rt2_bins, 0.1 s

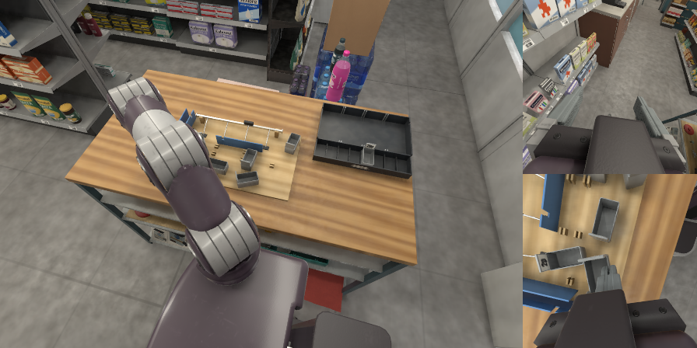R 362 -516 946, -31 -13 -94, -40 92 0, 2. L 338 411 1183, 85 19 -50, 21 -98 0, 94. Base. Head -75 58. Camera -40 -68 1711, 13 -51 -85, -97 -26 0

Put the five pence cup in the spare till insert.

0 117 123 138 127 128 134 255 128 128 128 128 128 128 0 128 128 128 128 128
